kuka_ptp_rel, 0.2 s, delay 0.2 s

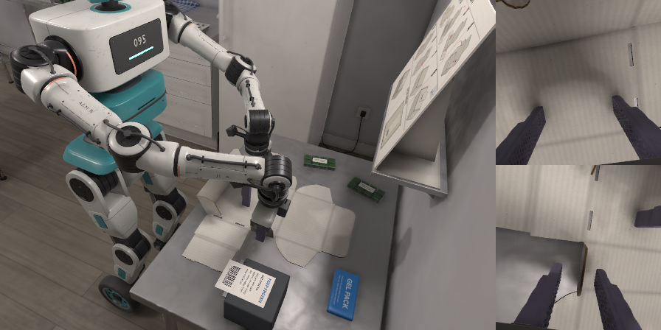R joints 74 13 -72 37 83 -88 19, 600 -141 40, -11 20 -97, -4 98 21, 44. L joints 66 4 -75 67 62 -91 59, 507 -2 15, 1 0 -100, -1 100 0, 90. Torso joints 393. Base. Camera 770 -697 741, -29 71 -64, 91 42 5

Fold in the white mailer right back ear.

R: PTP_REL {A1 0.00, A2 -0.01, A3 -0.01, A4 -0.05, A5 0.00, A6 0.03, A7 -0.05}
L: PTP_REL {A1 0.01, A2 -0.02, A3 0.00, A4 -0.05, A5 0.01, A6 0.01, A7 -0.03}
L: GRIP(90.0)
